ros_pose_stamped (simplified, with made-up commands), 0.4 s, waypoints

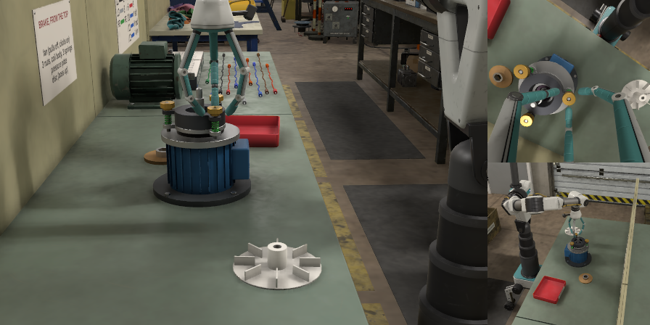R 468 -115 183, 0 0 -100, -2 100 0, 44, tips 0 -28 199, 25 15 199, -24 14 199. Base. Camera 428 1027 466, -1 -95 -32, -100 1 -1
pose: {position: {x: 0.4683, y: -0.1154, z: 0.1826}, orientation: {x: 0.010, y: -1.000, z: 0.001, w: 0.002}}
gripper: {position: 0.0442}
thumb: {thumb_x: 0.0000, thumb_y: -0.0284, thumb_z: 0.1994}
index: {index_x: 0.0249, index_y: 0.0146, index_z: 0.1993}
middle: {middle_x: -0.0243, middle_y: 0.0142, middle_z: 0.1994}
base: {forward: 0.0000, left: 0.0000, turn_left: 0.000}

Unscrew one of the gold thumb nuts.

pose: {position: {x: 0.4684, y: -0.1152, z: 0.1828}, orientation: {x: 0.007, y: -1.000, z: 0.000, w: 0.002}}
gripper: {position: 0.0348}
thumb: {thumb_x: 0.0000, thumb_y: -0.0235, thumb_z: 0.1994}
index: {index_x: 0.0210, index_y: 0.0116, index_z: 0.1993}
middle: {middle_x: -0.0203, middle_y: 0.0122, middle_z: 0.1994}
base: {forward: 0.0000, left: 0.0001, turn_left: 0.000}
